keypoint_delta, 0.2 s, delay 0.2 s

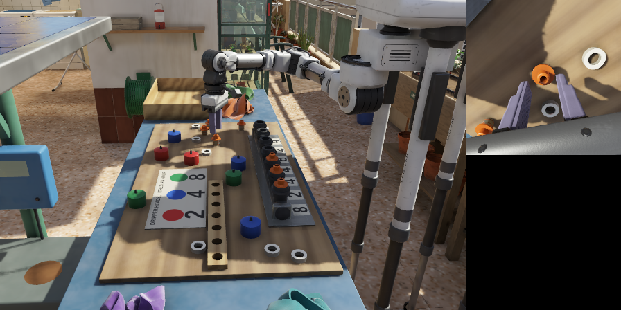R -58 472 1232, 0 100 0, -38 0 -93, 33. Base. Camera 548, 0 42 91, 100 0 0

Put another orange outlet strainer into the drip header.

R500514499501500500501500500
